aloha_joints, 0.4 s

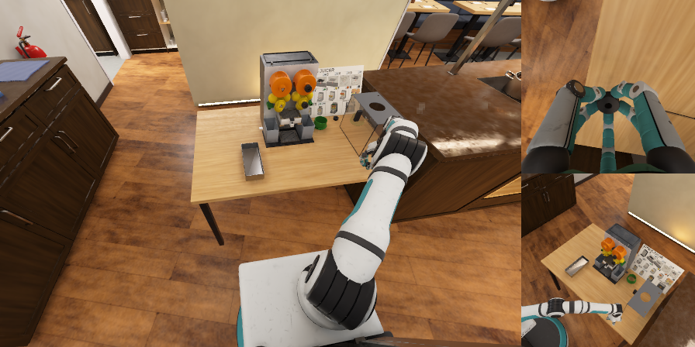R joints 42 66 51 0 63 -6, 592 -483 55, 0 0 -100, 81 -59 0, 27, tips 0 -21 145, 20 -7 145, 12 18 145, -12 18 145, -20 -7 145. Torso joints 603. Base. Head -9 52. Camera 17 173 823, 61 -9 -78, -15 -99 0
[0.740, 1.155, 0.888, 0.005, 1.095, -0.108, 0.17, 0.000, -0.021, 0.145, 0.020, -0.007, 0.145, 0.012, 0.018, 0.145, -0.012, 0.018, 0.145, -0.020, -0.007, 0.145, 0.603, 0.000, 0.000, 0.000, -0.150, 0.900]

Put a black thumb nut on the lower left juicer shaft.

[0.740, 1.153, 0.884, 0.005, 1.103, -0.109, 0.08, 0.000, -0.001, 0.133, -0.009, 0.004, 0.124, -0.005, -0.008, 0.125, 0.006, -0.009, 0.124, 0.010, 0.004, 0.124, 0.603, 0.000, 0.000, 0.000, -0.149, 0.900]
